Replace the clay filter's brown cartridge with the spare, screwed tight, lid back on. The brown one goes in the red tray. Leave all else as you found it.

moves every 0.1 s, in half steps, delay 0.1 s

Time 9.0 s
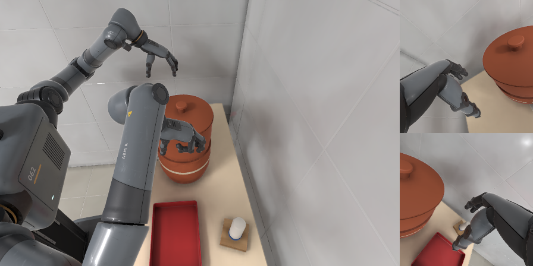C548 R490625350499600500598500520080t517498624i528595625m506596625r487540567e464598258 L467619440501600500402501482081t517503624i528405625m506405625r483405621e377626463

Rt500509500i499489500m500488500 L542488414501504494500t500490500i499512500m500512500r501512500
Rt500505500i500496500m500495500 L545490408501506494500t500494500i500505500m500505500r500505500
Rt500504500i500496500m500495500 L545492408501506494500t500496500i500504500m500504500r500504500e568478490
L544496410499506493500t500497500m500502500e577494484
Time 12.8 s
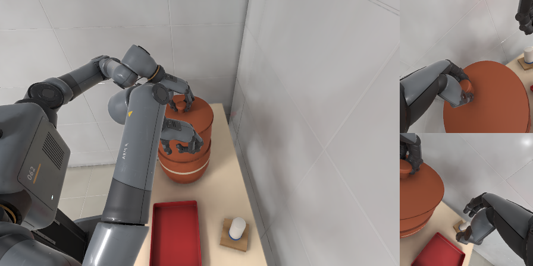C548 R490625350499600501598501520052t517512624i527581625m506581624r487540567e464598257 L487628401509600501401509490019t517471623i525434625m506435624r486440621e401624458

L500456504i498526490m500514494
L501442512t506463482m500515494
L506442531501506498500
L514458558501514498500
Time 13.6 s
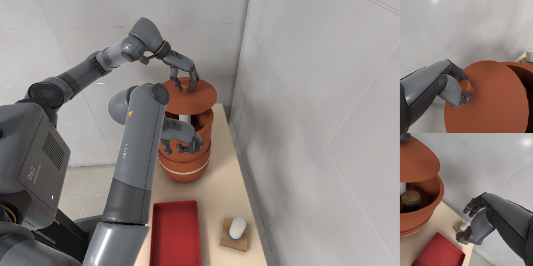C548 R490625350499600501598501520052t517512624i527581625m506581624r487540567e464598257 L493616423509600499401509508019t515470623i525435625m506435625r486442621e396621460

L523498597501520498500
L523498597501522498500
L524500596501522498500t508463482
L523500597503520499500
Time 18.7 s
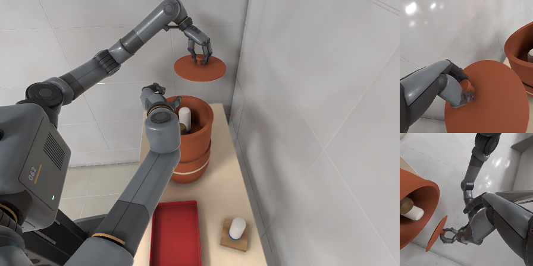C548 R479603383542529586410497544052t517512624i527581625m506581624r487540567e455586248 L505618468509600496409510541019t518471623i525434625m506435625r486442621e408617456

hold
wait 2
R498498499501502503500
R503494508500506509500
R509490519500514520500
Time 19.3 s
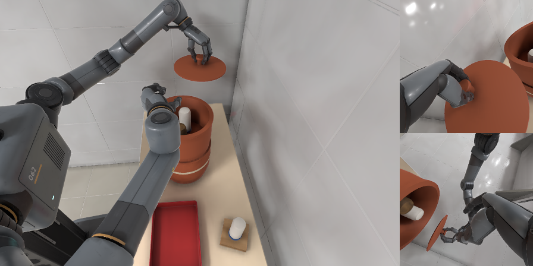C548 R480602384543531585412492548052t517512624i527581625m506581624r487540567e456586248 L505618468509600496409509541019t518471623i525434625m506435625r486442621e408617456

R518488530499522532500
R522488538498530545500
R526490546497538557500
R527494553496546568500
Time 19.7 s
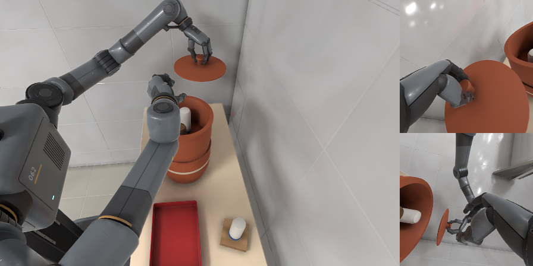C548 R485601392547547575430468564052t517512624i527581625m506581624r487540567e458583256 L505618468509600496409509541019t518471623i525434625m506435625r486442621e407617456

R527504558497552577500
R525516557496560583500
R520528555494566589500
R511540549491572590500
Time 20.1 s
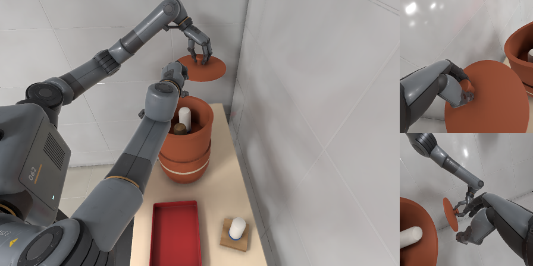C548 R491606404535577553493446584052t517512624i527581625m506581624r487540567e460577270 L505618468509600496409509541019t518471623i525434625m506435625r486442621e407617456

R502552540489578589500e495470581
R492564527487586584500e488468582
R492564509485590570500e482468580
R499546488484590552500e475464572
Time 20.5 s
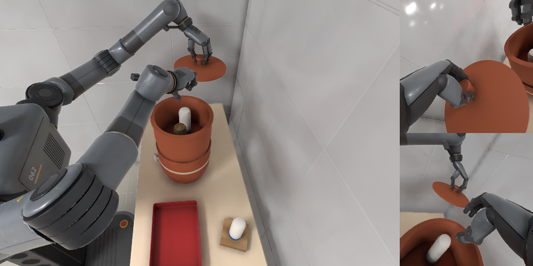C548 R489620409506595530570474567052t517512624i527581625m506581624r487540567e458571287 L505618468509600496409509541019t518471623i525434625m506435625r486442621e407617456

R507524470481586533500e466462563
R503510458480580522500e462464557 Lm500516492
R495502452479574517500e462466551
R489496451480568511500e462470547
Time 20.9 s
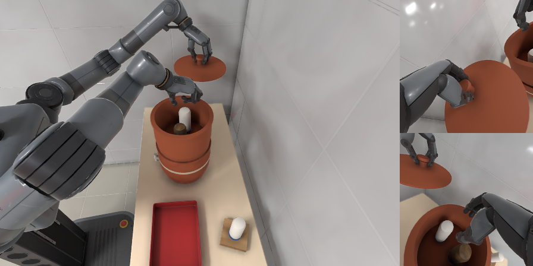C548 R490624401500599515599498516052t517512624i527581625m506581624r487540567e451563299 L504618468509600496409509541019t518471623i525435625m506436624r486442621e408617456

R481494454482560507500e464476541
R478494460483548504500e469482535
R480492465486538502500e475486528
R483492473488528501500
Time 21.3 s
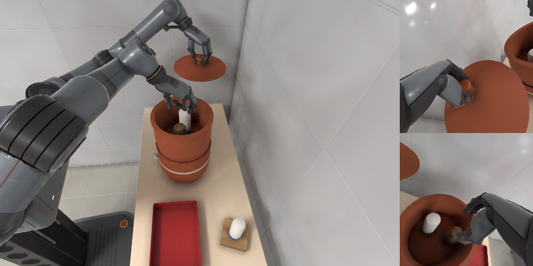C548 R486623392500600503598501478052t517512624i527581625m506581624r487540567e444559306 L504618468509600496409510541019t518471623i525434625m506436624r486442621e407617456

R488494482494518499500
R492496492498508499500
hold
Lt505463483i498525490
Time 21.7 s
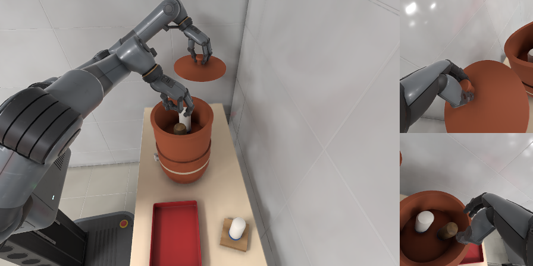C548 R485622390500600500595500470052t517512624i527581625m506581624r487540567e442558308 L505618468509600496409510541019t518471623i525434625m506436624r486442621e408617456

R499498497
hold
R499508497
R498522499498500499500
R498538499
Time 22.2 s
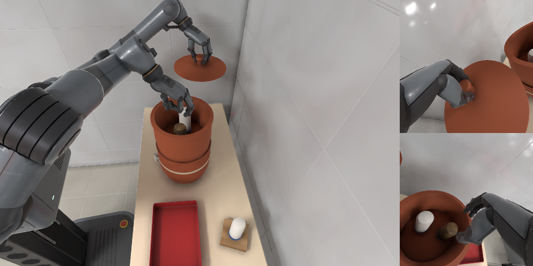C548 R485624390500600500595500470052t517512624i527581625m506581624r487540567e443559308 L504618468509600496409510541019t517471623i525435625m506436624r486442621e408617456

R499552497
R499558497e509512510
R498560499e507514514
R498556499e508516512
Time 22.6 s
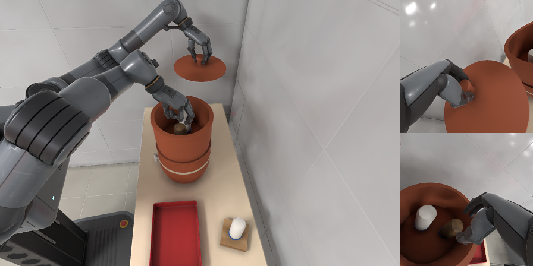C548 R485635390500600499595500470052t517512624i527581625m506581624r487540567e445562310 L505618468509600496409509541019t517471623i525435625m506436624r486442621e407617456

R499550497
R499534497
R497516497
R496504498
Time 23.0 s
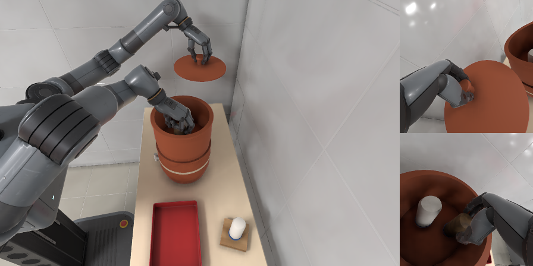C548 R485645390500600499595500470052t517512624i527581625m506581624r487540567e446565312 L505618468509600496409509541019t517471623i525435625m506436624r486442621e408617456

hold
hold
R499498497t500501500
Rt500507500m500494500
Rt500512500m500488500
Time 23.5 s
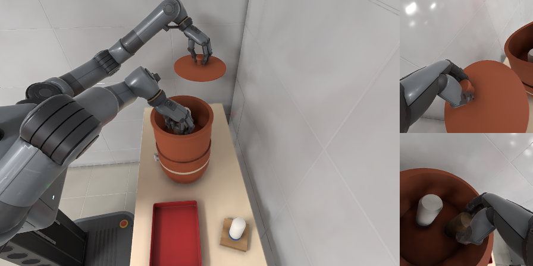C548 R485645390500600499595500470051t517514624i527581625m506580624r487540567e447565312 L505618468509600496409510541019t517471623i525435625m506436624r486442621e408617456

Rt500512500m500488500
Rt500502499i500497500m500499499r500500499
Rt501515496i499490499m500493497r500500497
Rt503531490i499482497m500485494
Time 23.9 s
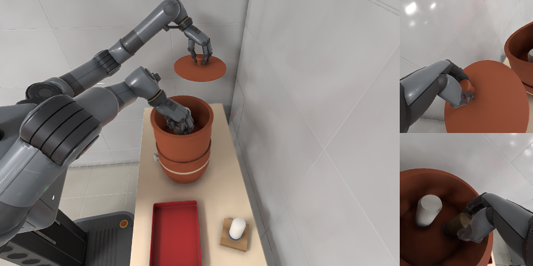C548 R485645390500600499595500470042t517520623i527579625m506578625r487540566e447565312 L505618468509600496409509541019t517471623i525435625m506436624r486442621e408617456

Rt504537487i498480496m500480493r500500497
Rr500500497
R498498499500488500500t504538485i498477495m500477492r500500497
R498498499500470500500r500500497
R498498499500458500500m500478493r500500497
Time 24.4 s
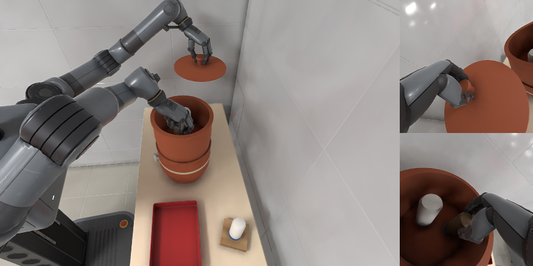C548 R485645390500600499598500480039t518522623i526578624m506577624r487540562e447564309 L504618468509600496409510541019t517471623i525435625m506436624r486442621e408617456

R498498499500454500500e510490458
R496498500500464500500r500501497
R496498500500482500500
hold
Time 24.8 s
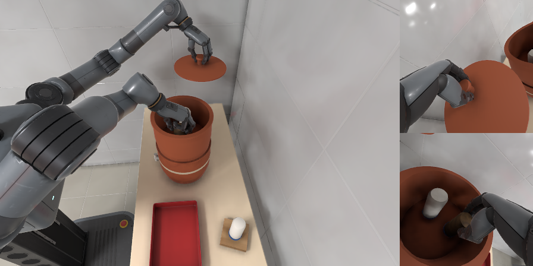C548 R485645389500600499600500503039t518522623i526578624m506577624r487541559e449563303 L505618468509600496409509541019t517471623i525435625m506436624r486442621e408617456

Rr500501498
hold
R496498500500484500500
R496498500500460500500
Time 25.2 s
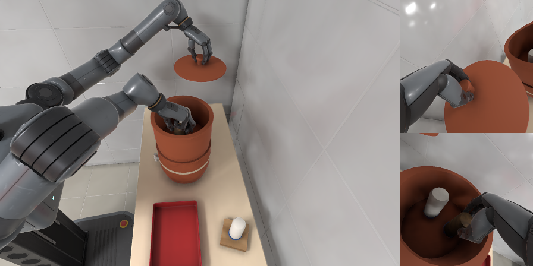C548 R485645389500600499600500508039t517522623i526578624m506577624r487542556e450563302 L505618468509600496409509541019t517471623i525435625m506436624r486442621e408617456

R496498498500432500500e520506439 Lt505464484m500517492
R496496498502408501500
R496496498502402501500t504535488i498479496m500479493r500501500e525522424
R496496498500406500500t505536487m500478493
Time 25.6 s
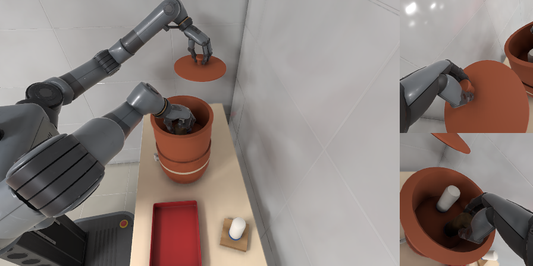C548 R485645389500600500577500564039t516522623i526578624m506577625r486542556e455566287 L505618468509600496409509541019t517471623i525435625m506436624r486442621e407617456

R496496498500412500500t505538485i498478495m500477492
R496494500501418498500
R496494498501422498500
R496494498500422500500
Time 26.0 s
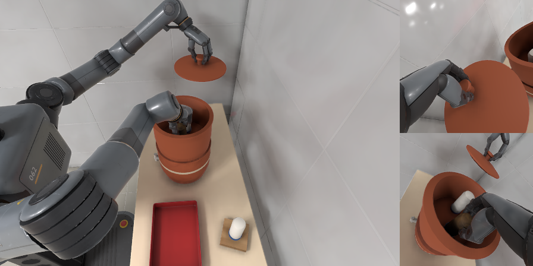C548 R485645389501600500524500597039t515522623i526577624m506577625r486543556e461576279 L505618468509600496409509541019t517471623i525435625m506436624r486442621e407617456

R496494498500418500500
R496494498498414499500
R496494498498406499500t507539485
R496494500498398499500e513560580
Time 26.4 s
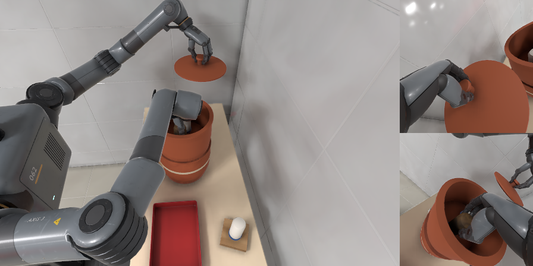C548 R486645389500600499460501592039t515522623i526577624m506577625r486543556e468594284 L505618468509600496409509541019t517471623i525435625m506436624r486442621e407617456

R496492500500392500500
R496492500500392500500e481524623
R494492499499406497500e470506618
R493492497499428497500
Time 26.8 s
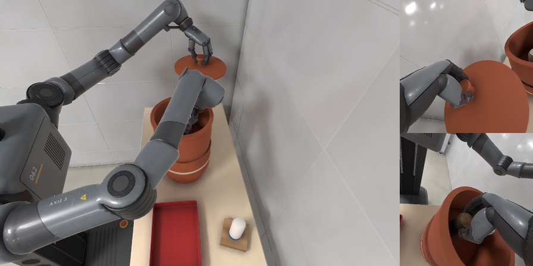C548 R486645390499600500408499538039t516521623i526577624m506576625r486543556e465601308 L505618468508600496409509541019t517471623i525435625m506436624r486442621e407617456

R493492497499458497500
hold
Rt506540485m500480493
R493492495498500499500
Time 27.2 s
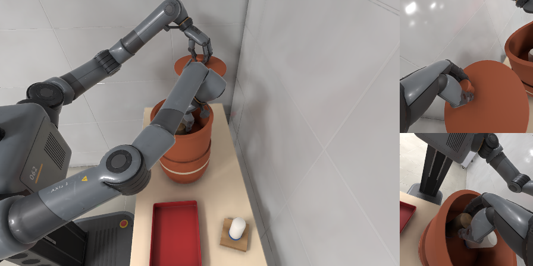C548 R486645390499600500402499520039t516521623i526576624m506575625r486543556e462601316 L505618468508600496409509541019t517471623i525435625m506436624r486442621e407617456

hold
hold
R493492495499500497500
hold
Re503510499
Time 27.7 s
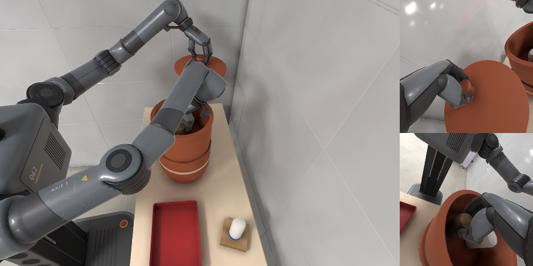C548 R486645390499600500402499520039t516520623i526576624m506575625r486543556e462601316 L505618468508600496409509541019t517471623i525435625m506436624r486442621e407617456

Rt506537487i498481496m500481494e503518497
R495490496t503519496i499491499m500491498
R495488496t500499500i500501500m500499500
R495484496m500501500
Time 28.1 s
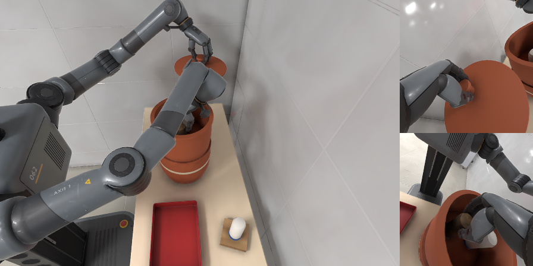C548 R486644390499600500402499520041t516519624i526577625m506576625r486543556e462604316 L505618468509600496409509541019t517471623i525435625m506436624r486442621e407617456

R495480496t500499500i500502500m500502500
R498478495499512497500t500500499i500502500m500503500
R500482496501528498500t500498500i500504500m500504500
R500488496500552500500t500492500i501506500m500506500r500498504
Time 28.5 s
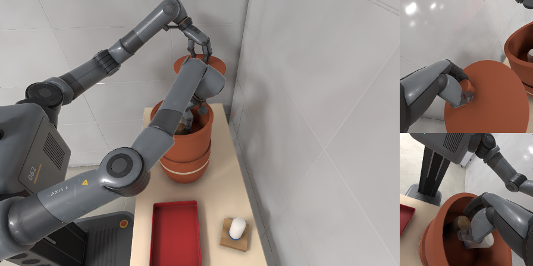C548 R485640390500600500404500529045t516517623i526579625m506579625r486543556e464603312 L504618468509600496409510541019t517471623i525435625m506436624r486442621e407617456

R500494496500578500500t501494500i500504500m500503499r500499505
R498496495500596500500t501496500i500501500r500499505
R495498496502600501500i500498500m500499500r500499506e515486386
R495500498503600499500t500501500r500499505
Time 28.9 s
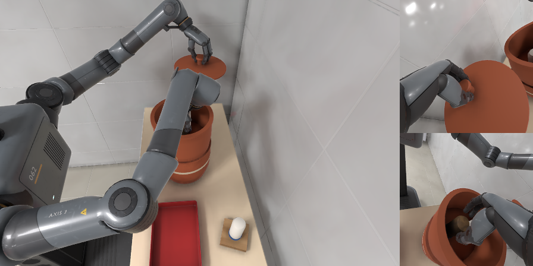C548 R485640389500600499451501587054t517511623i527582625m506582625r487541563e469602290 L505618468509600496409509541019t517471623i525435625m506436624r486442621e408617456

R495498498503600499500r500499504
R495500498502598501500e485442439
R496500498502594501500r500500501
R496498500503592499500r500500501
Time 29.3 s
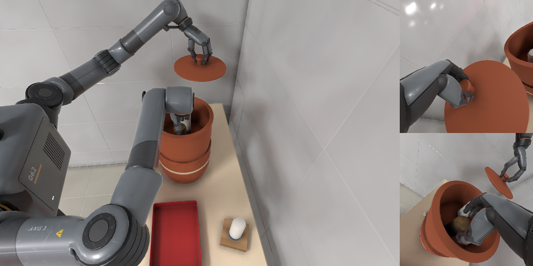C548 R485640389499600498513502599052t517512623i527581625m506581625r487540566e467591277 L505618468509600496409509541019t517471623i525435625m506436624r486442621e408617456

R496498500503590499500
R496500500503590499500 Lm500517491
R496500500500596500500
R497500501500600500500e488468562
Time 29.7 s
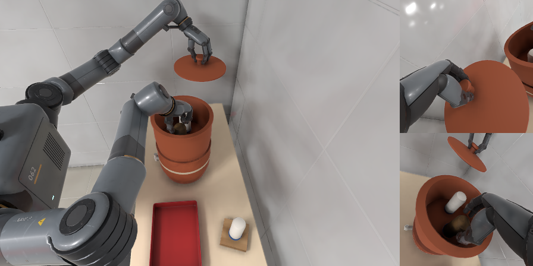C548 R484640389499600499574501568052t517512623i527581625m506581625r487540567e464583281 L505618468509600496409509541019t517471623i525435625m506436624r486442621e407617456

R498498504501600498500
R499498502501600498500e482476586
R499498502500602500500
R500500500500602500500e467482599
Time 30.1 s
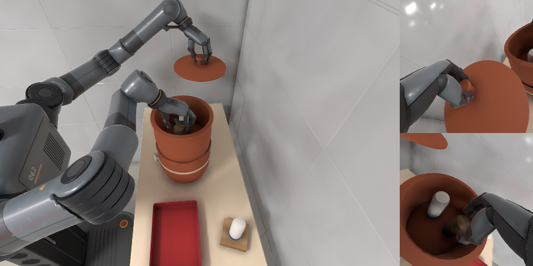C548 R485640390500600500600500498052t517512623i527581625m506581625r487540567e460578298 L504618468509600496409509541019t517471623i525435625m506436624r486442621e407617456

R498500499499600502500
R497498501499600502500e465506594
R498500499497600501500e451504596
R498504499498590499500e445502590
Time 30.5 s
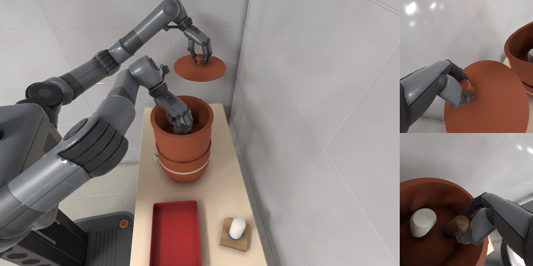C548 R485640390500600500571500430052t517512623i527581625m506581625r487540567e452577319 L505618468509600496409510541019t517471623i525435625m506436624r486442621e407617456

R497520501500564500500
R497530501500538500500
R499522497500518500500
R500506496
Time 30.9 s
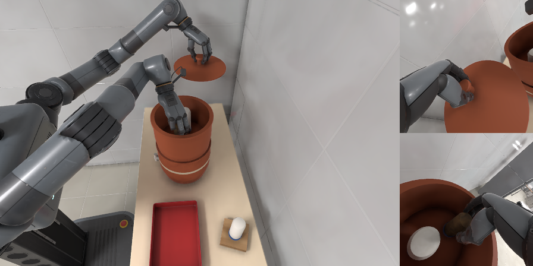C548 R485645391500600499544499410052t517512623i527581625m506580625r487540567e448581328 L505618468509600496409509541019t517471623i525435625m506436624r486442621e407617456

hold
hold
Rt500504500i500496500m500496500
Rt500510500i499491500m500490500
Rt500512500i499488500m500495500
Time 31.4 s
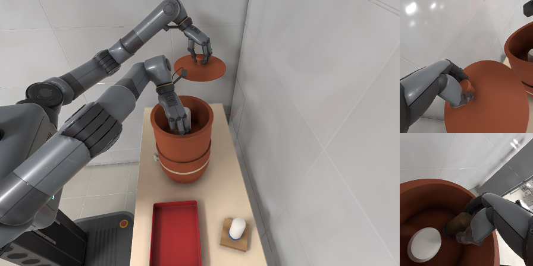C548 R485645391500600499543499410049t517514623i527580625m506579625r487540567e448582328 L504618468509600496409510541019t517471623i525435625m506436624r486442621e407617456

Rt500501500i500499500m500499499
Rt501512498i500495499m500494497r500500498
Rt503528492i499487497m500487495r500500497
Rt504539486i498479495m500480493
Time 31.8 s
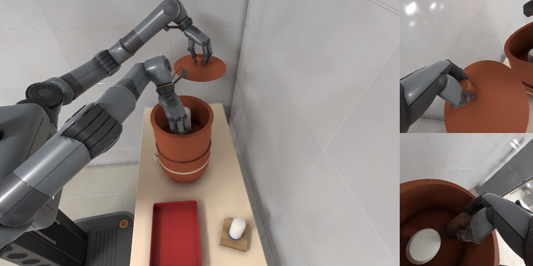C548 R485645390500600499544499410041t517519623i526578625m506576625r487540566e448581328 L505618468509600496409510541019t517471623i525435625m506436624r486442621e408617456

Rt504537487m500480493r500500497
R498498499502492501500t504539485i498476494m500477492r500500497
R498498499502470501500e499472482
R496498498500446500500r500500497
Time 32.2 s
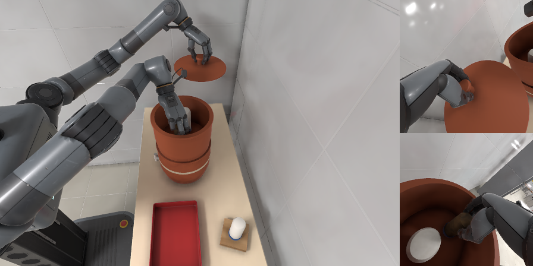C548 R485645390500600499548500412039t516521623i526577625m506576624r487540562e448579326 L505618468509600496409510541019t517471623i525435625m506436624r486442621e408617456

R496498498500420500500e511450441
R497498497500402500500e525460417
R497496497500394500500r500501497
R496496498500394500500
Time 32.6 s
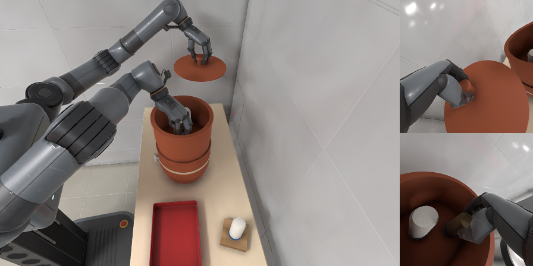C548 R485645390500600499591500458039t516521623i526577625m506576624r487540560e453571310 L504618468509600496409510541019t517471623i525435625m506436624r486442621e408617456

R496496498500394500500
R495496498502394501500e526504400
R495496498502394501500t506539485r500501499
R495494498500396500500e518522418
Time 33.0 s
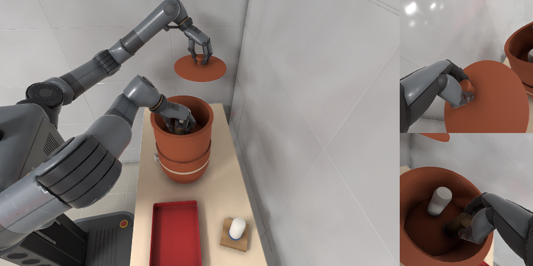C548 R485645390500600499593500537039t515521623i526577625m506576625r487541557e459572289 L505618468509600496409509541019t517471623i525435625m506436624r486442621e408617456

R495494498500402500500
R496494498500408500500
R496494498502414501500
R496494498502422501500e514530489
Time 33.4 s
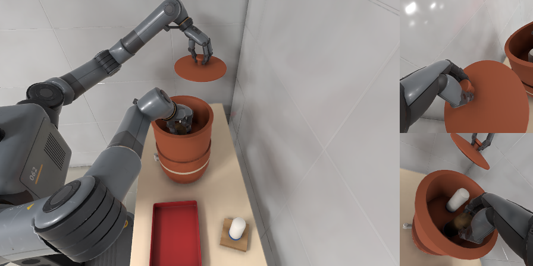C548 R485645389500600499545501590039t516521623i526577625m506576625r486542556e463580278 L505618468509600496409509541019t517471623i525435625m506436624r486442621e408617456

R496494498500424500500
R496492498498418499500
R496492498500414500500e526568531
R496492498500408500500e520562555
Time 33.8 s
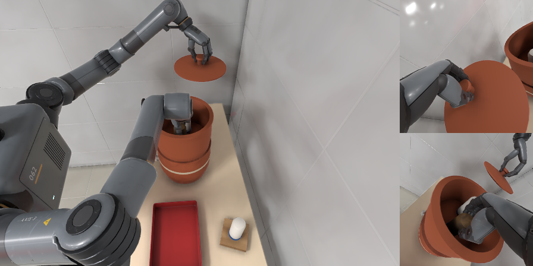C548 R486645389500600499485501599039t516521623i526577625m506576625r486542556e467592281 L505618468509600496409509541019t517471623i525435625m506436624r486442621e407617456

R496492498499398497500e510552581
R496492498499394497500e499542602
R496492498500394500500e484526622
R496492498500408500500t507539485m500478492e471508616
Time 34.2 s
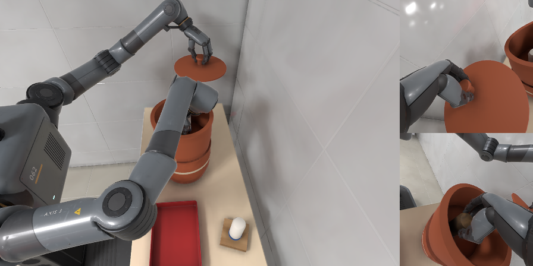C548 R486644390500600500421500562039t516521623i526577625m506576625r486542556e467602302 L505618468509600496409509541019t517471623i525435625m506436624r486442621e407617456

R496492498499428497500e464496598
R495492496499456497500t506538486i498478495m500479493
R495492496499482497500
hold
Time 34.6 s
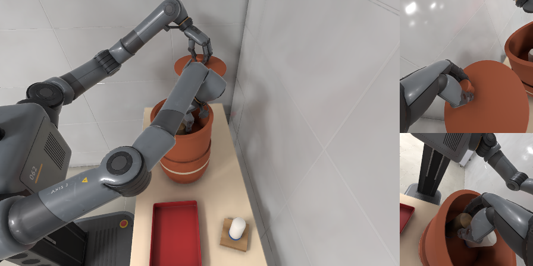C548 R486644390499600500402499520039t517520623i526576625m506575625r486542556e462602316 L505618469509600496409509541019t517471623i525435625m506436624r486442621e407617456

hold
R496490494t504534489i498482496m500482494
R498488495t502516497i499492499m500492498
R498482495t501500500i500501500m500501500
